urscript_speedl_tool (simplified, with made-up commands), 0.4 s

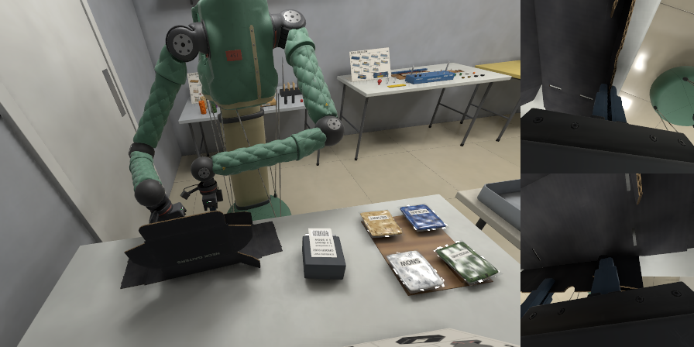R -346 655 580, 21 98 4, -96 21 -19, 0. L -226 648 633, 4 98 -21, -20 22 96, 3. Base. Camera 709, -5 58 82, 100 8 0

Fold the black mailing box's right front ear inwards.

right: speedl(in_tool([0.103, 0.024, -0.032, -0.02, 0.04, -0.01]), a=5)
right: rq_move(254)
left: speedl(in_tool([0.000, 0.001, -0.001, 0.00, 0.00, 0.00]), a=5)
left: rq_move(255)
set_base([0.000, 0.000, 0.000])
